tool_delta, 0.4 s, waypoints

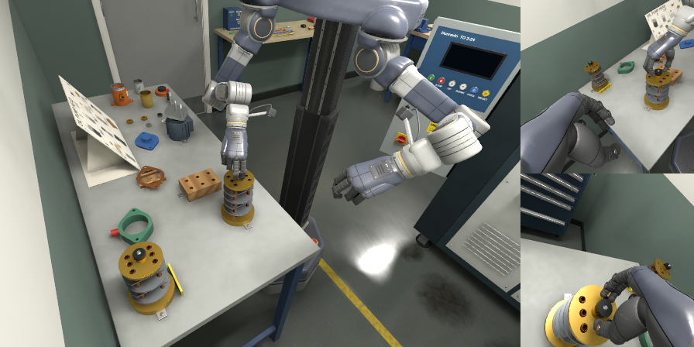R -20 591 677, 0 100 1, 1 1 -100, 34, tips 15 22 125, 24 71 125, 6 71 125, -10 41 63, -21 39 56. L 246 462 484, -8 94 33, 97 0 24, 28, tips 15 -25 125, 24 -68 126, 6 -69 126, -10 -40 66, -22 -39 60. Base. Camera 1613, 5 66 75, 100 -8 0

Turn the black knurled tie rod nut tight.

R500501501499500406501t500499500i500500500m500500500r500500502l500501502 L499500500500500500501t500500500i500500500m500500500r500500500l500500500 B500500500
